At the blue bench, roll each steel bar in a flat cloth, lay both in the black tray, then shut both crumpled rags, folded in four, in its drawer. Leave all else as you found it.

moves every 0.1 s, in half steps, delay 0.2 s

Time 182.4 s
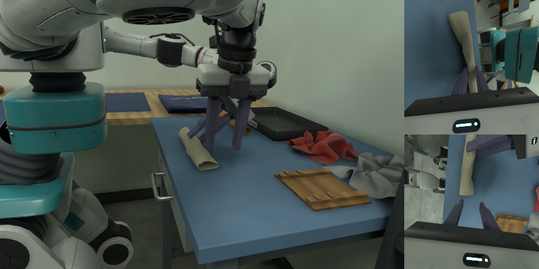C518 R511555381494598520597500525049e489488297 L493565421427566481436425483030e475506464

L500492500499500498500
L504490502501500494500
L508484504503500493500
L512480507502500492504
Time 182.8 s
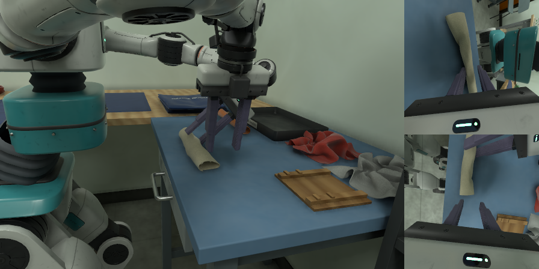C518 R511555381494598520597500525049e489488297 L494563421429568481435426483036e475505466

L514482507502500489500
L516484509504500488500
L515488512503500486500
L516490520503500483500
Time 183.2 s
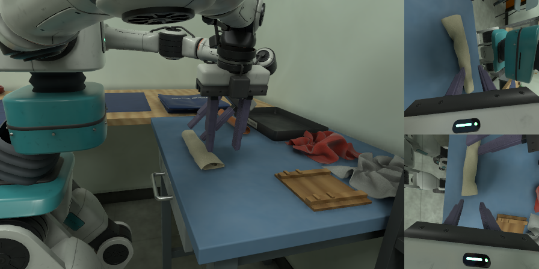C518 R511555381494598520597500525049e489488297 L496559423434573483430432481040e475500470

L517490532504498481500
L517490539503496476503
L517492547502498474500e482458573
L517492551503498472500
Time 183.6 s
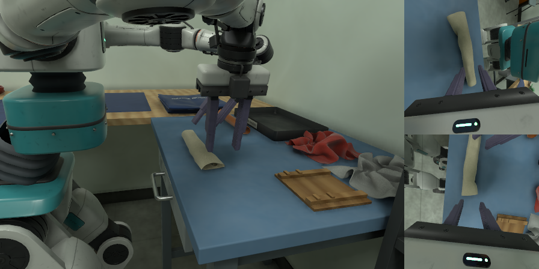C518 R511555381494598520597500525049e489488297 L500557429446582484420443479040e474494481

L516492552503498472500
L516490552501498473500
L514492549500498476500
L513494544503498479500
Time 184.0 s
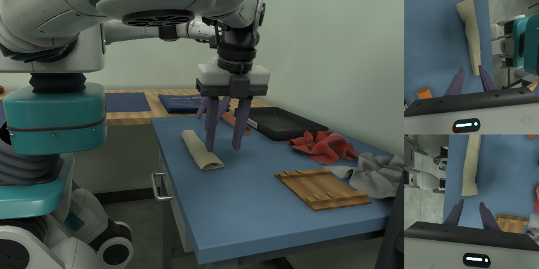C518 R511555381494598520597500525049e489489297 L504555440465592485410462477043e468485497

L510496537502498482500
L508496526501500487500
L505498514500500493500
hold
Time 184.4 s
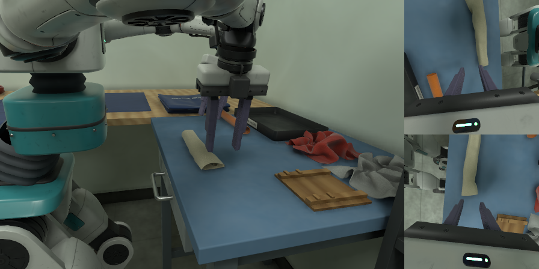C518 R511555381494598520597500525049e489489297 L506554448478596485406475475043e463482506

hold
hold
R506498494 L495502489503500498503
R513496484 L490502475504500492506
R519494478499500498500 L488502465507500488500
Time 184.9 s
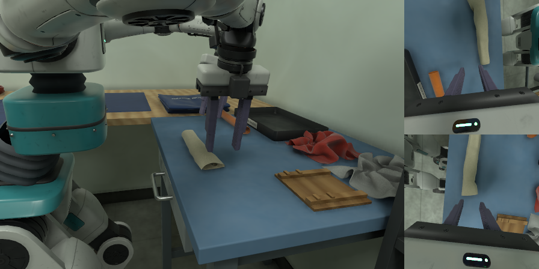C518 R511555381494598520597500525049e489489297 L506554449480597485406476475043e463482506

R522494475 L488504460508500487509
R525494473 L484504455507502486500
R526494470497500499497 L485504452507502486503
R527492472 L485506452509500484500
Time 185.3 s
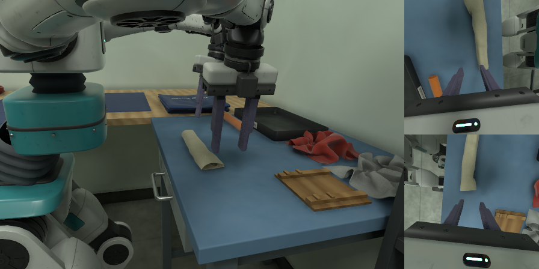C518 R515554376495598519597500525049e487489295 L503555441488599491404486474052e464478503

R527492472497500499500 L486506454509500484500e508472466
R525494473497500499500 L487506456507500486500
R526494478 L489506459505500487504
R525494480496500498500 L490508461505500489500
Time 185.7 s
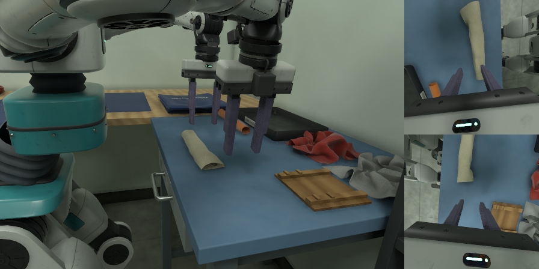C518 R521552370495598518597500525046e486490294 L500556431500600498403499474055e466473496

R525496483 L493510461505500489500
R526496485496500498500 L494512463503500491500
R526496485494500499500 L494514466503500491500
R523496487 L494516473503500493500
